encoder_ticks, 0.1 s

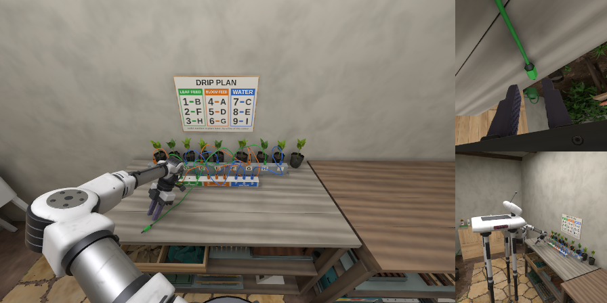R joints -64 103 115 90 -92 -104 17, 632 314 857, -51 40 -76, -62 -78 0, 27. Torso joints 625. Base. Head 0 34. Camera 258 0 1435, 82 0 -57, 0 -100 0
1319,3218,3362,3072,1001,867,2247,27,625,0,0,2048,2049,2440

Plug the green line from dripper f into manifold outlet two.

1289,3206,3374,3086,1019,883,2245,27,625,0,0,2048,2050,2440
